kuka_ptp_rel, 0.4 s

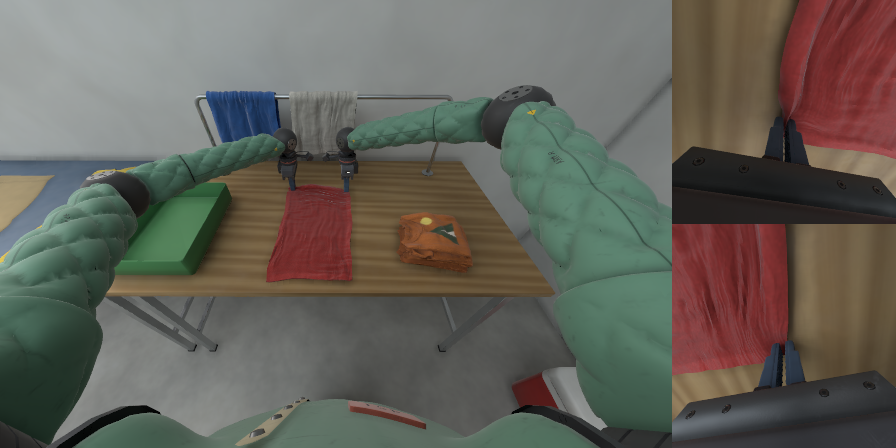R joints 96 16 -120 70 -70 69 -43, 918 -43 15, -10 -1 -100, 100 0 -10, 6. L joints 75 32 -84 76 -102 85 -46, 928 186 16, 0 0 -100, -100 0 0, 4. Torso joints 650. Base. Head 0 46. Camera 146 1 609, 69 0 -73, 0 -100 0

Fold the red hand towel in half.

R: PTP_REL {A1 -0.14, A2 -0.08, A3 0.11, A4 -0.33, A5 0.30, A6 0.38, A7 -0.29}
R: GRIP(3.3)
L: GRIP(4.0)
